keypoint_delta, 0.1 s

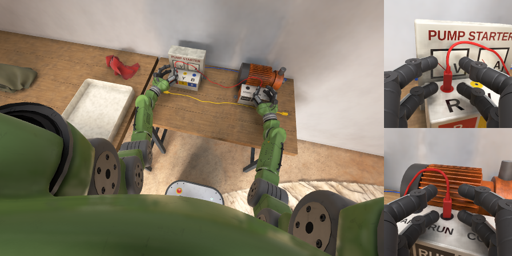R 362 646 516, -3 -1 100, 100 -7 3, 23, tips 18 -19 147, 18 20 146, -18 20 147, -18 -19 147. L -112 649 656, 49 0 87, 87 -3 -49, 24, tips 18 20 147, 18 -20 146, -18 -20 147, -18 20 147. Base. Camera 758, 0 91 42, 100 0 0

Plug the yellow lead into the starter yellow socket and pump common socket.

R515480477476528492484520502t500498500i500501500m500502500r500499500 L476482487527525474527515489t500502500i500498500m500499500r500502500 B500500500
